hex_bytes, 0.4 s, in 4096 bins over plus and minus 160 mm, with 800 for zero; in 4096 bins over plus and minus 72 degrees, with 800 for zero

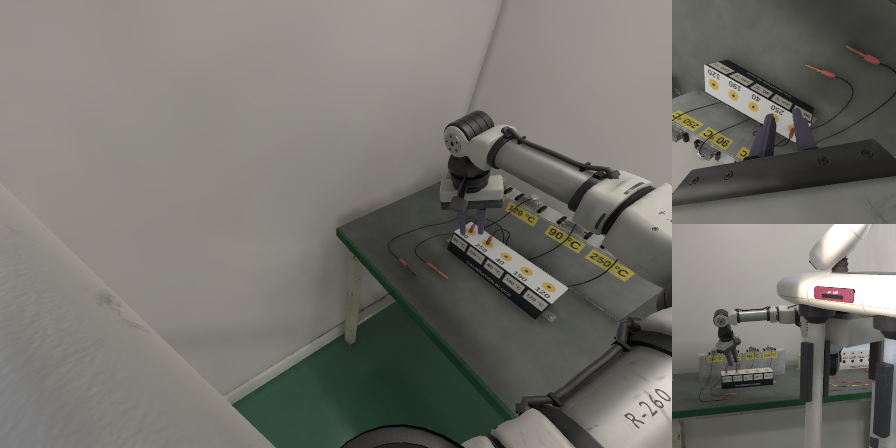R 303 434 448, 31 95 -7, -89 32 32, 24. Base. Camera 578, 0 69 73, 100 0 0

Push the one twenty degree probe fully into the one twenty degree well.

85892E83082B8E7675C79800800800
